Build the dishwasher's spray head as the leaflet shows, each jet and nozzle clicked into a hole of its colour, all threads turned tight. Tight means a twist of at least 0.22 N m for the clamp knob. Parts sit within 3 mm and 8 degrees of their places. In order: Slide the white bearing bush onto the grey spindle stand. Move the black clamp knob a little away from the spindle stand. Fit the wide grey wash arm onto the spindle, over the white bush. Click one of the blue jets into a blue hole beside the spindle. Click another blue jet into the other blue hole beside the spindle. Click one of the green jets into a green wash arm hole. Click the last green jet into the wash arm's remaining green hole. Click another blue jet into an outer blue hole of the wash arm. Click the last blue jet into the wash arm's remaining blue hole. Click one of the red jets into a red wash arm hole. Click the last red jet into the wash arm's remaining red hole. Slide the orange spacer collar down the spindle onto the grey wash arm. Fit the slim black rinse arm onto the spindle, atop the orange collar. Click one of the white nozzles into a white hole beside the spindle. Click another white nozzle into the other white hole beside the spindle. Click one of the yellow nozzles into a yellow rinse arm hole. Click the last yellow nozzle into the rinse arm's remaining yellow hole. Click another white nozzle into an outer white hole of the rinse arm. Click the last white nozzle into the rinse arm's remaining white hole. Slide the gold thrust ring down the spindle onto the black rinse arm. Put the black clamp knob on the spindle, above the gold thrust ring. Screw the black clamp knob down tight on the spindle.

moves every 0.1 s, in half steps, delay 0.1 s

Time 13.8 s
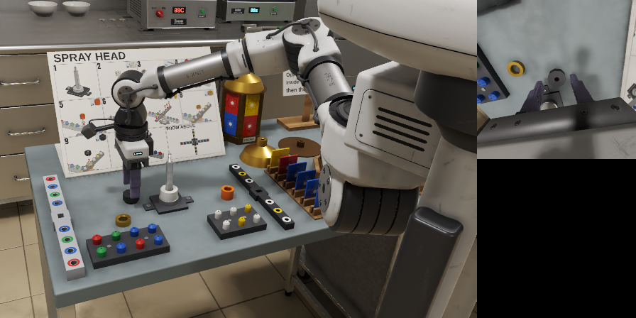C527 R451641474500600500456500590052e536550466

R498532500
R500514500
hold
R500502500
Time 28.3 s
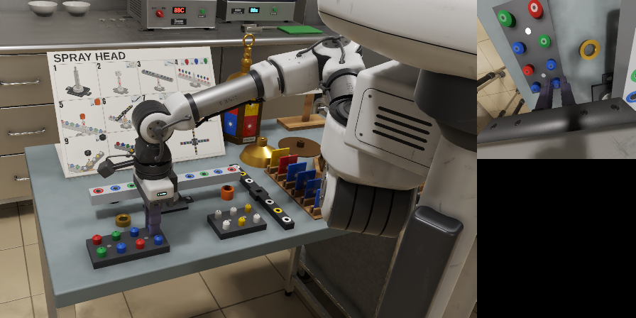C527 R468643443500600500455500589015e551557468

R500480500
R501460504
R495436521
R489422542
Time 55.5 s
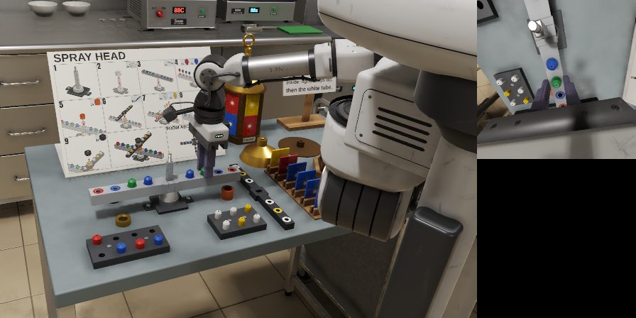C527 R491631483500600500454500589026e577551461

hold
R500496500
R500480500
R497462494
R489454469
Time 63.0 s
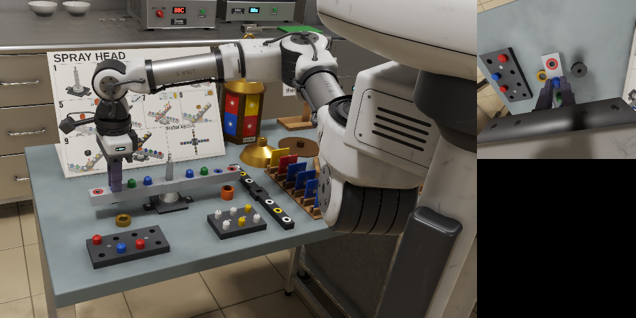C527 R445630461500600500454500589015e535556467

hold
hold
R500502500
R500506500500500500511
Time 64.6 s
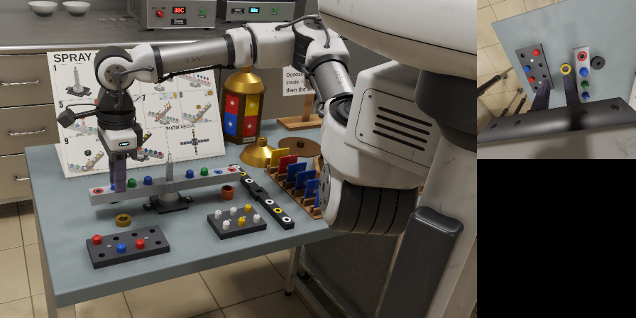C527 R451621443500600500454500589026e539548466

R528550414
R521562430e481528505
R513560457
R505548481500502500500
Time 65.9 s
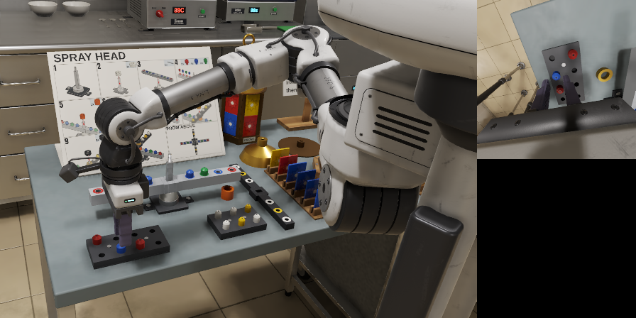C527 R456639426500600500455500589026e534555467

R498520500
R500508500
hold
hold
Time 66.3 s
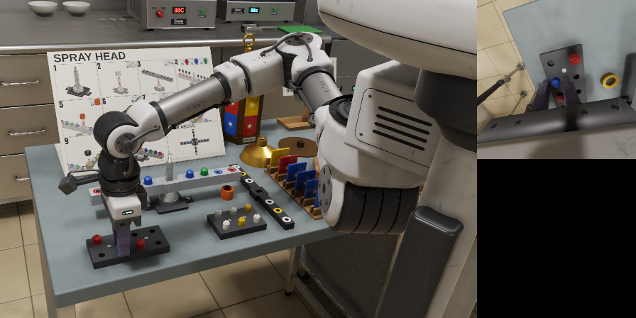C527 R456642426500600500455500589026e533557467

R500500500500500500474
hold
hold
hold
hold
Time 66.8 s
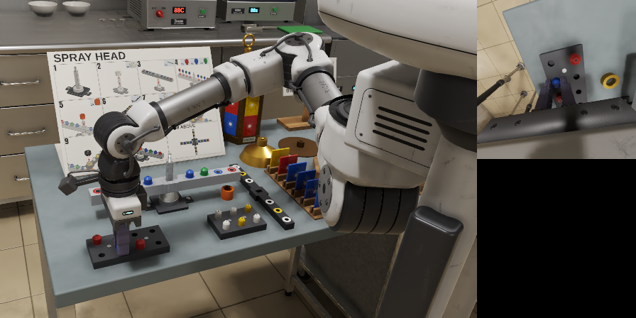C527 R456643426500600500455500589015e533557467

hold
R500496500
R500480500
R503462504
R516446524
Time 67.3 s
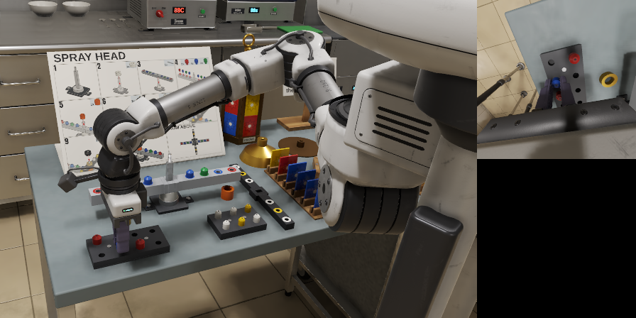C527 R456639426500600500455500589015e534555467

R532440547
R548448569
R556462582
R562474589
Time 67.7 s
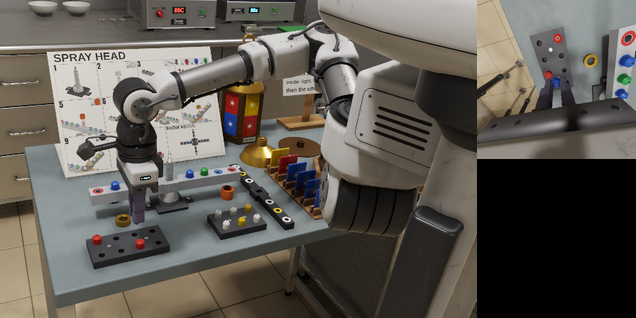C527 R465628439500600500455500589015e550549466

R562480591
R562484591
R562486591
R562486591
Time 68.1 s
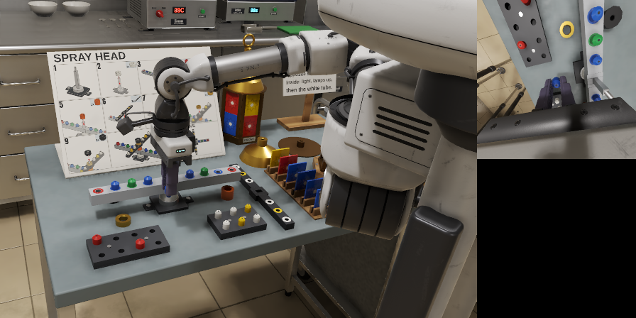C527 R478624457500600500455500589015e567548464

R562488591
R560490591
R560494591
R557500588
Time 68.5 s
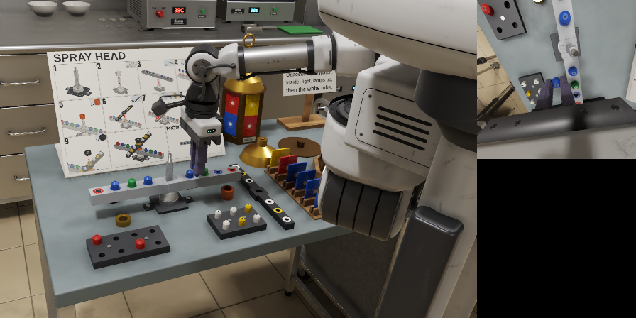C527 R490622476500600500455500589015e579549460

R554506578
R535516551
R516524526
R503520508
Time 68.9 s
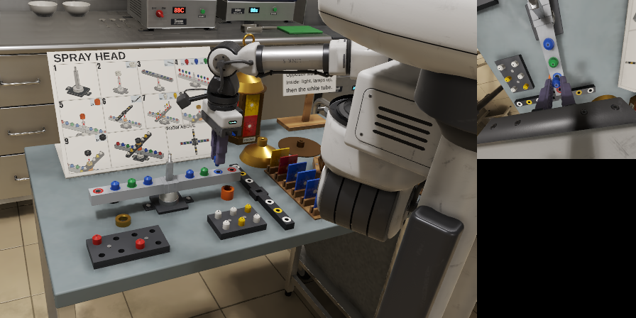C527 R498624487500600500455500589015e583551459

hold
hold
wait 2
R502504500
R506510497
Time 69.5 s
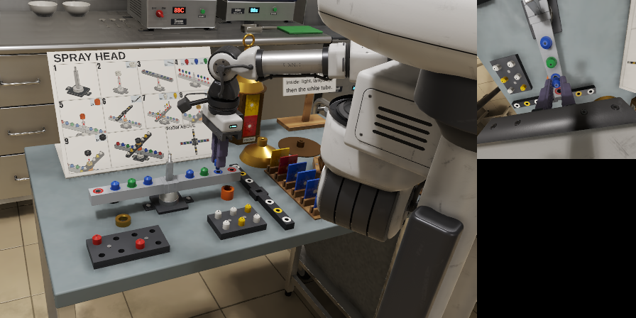C527 R498626488500600500455500589015e583553459

R504514497
R502516500
R500522500
R500528500
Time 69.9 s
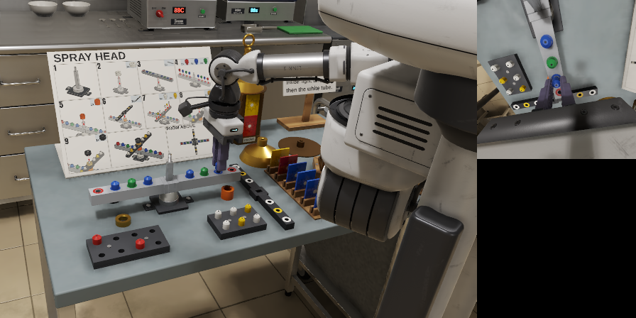C527 R499629488500600500455500589015e584554459

R500528500
R500524500
R500524500
R500518500
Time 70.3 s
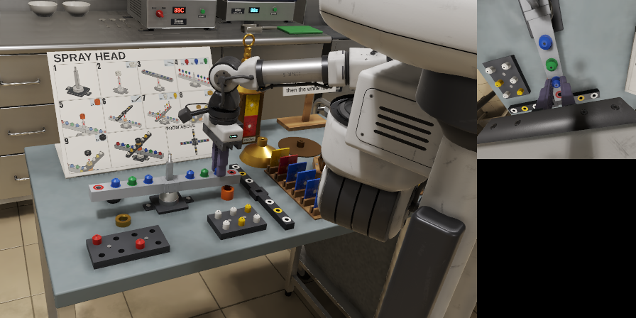C527 R499632488500600501455499589015e583556460

R500504500
R500492498
R500484498
R500482498
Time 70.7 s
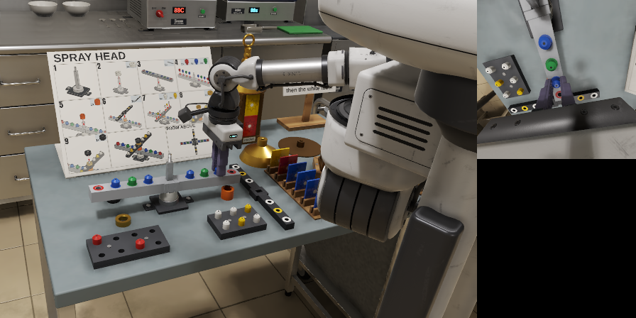C527 R499632488501600500455500589015e583555460

R500486500
R500496500498500502500
hold
hold
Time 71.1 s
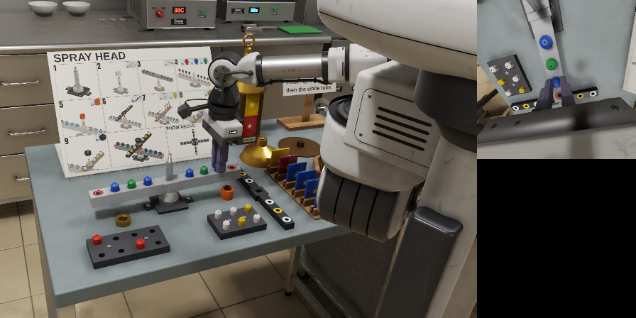C527 R498629487500600500455500589015e584554459

R500502502
R502508502500500500511
R502508500
hold
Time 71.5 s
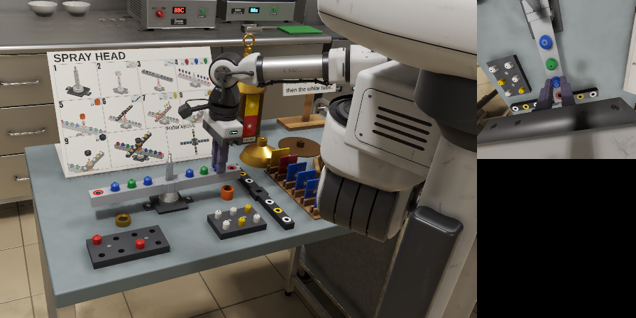C527 R498630487500600500455500589015e584555459

hold
hold
hold
R498496500
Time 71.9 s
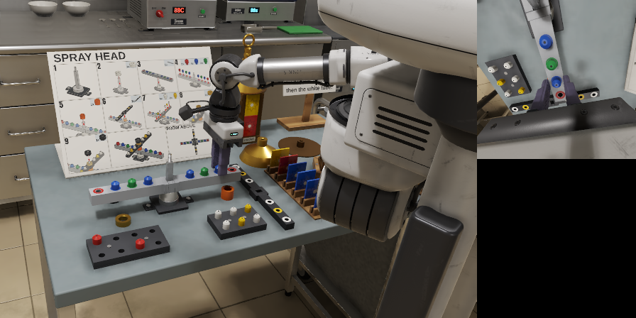C527 R499631487500600500455500589026e584555459

R500480500
R497462494
R483454470
R466458441
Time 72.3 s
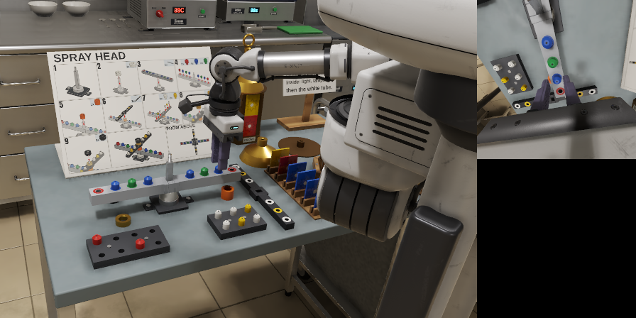C527 R498626487500600500455500589026e584553459

R452472417
R446484406
R443496400
R443502400
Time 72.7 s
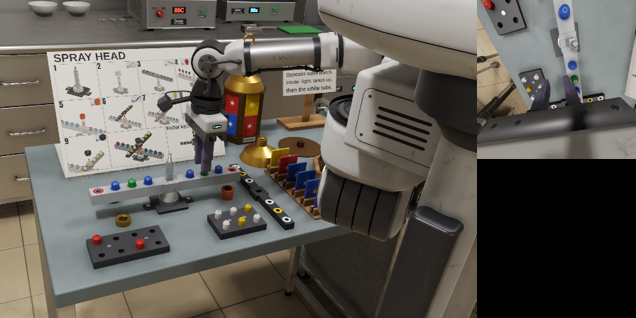C527 R488620470500600500455500589026e579548459

R443508400
R443514400500498498500
R443522400
R443528404
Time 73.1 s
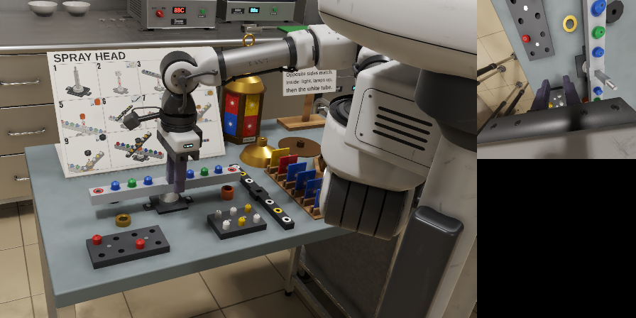C527 R475623446501600500454500589026e562545464

R447540412
R454550421e417528514
R469554446
R485548474
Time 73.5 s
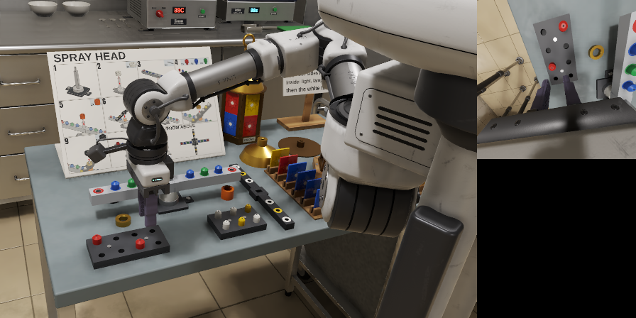C527 R466631431501600500454500589026e548548466

R495528495
R500510500
hold
hold
R496508501
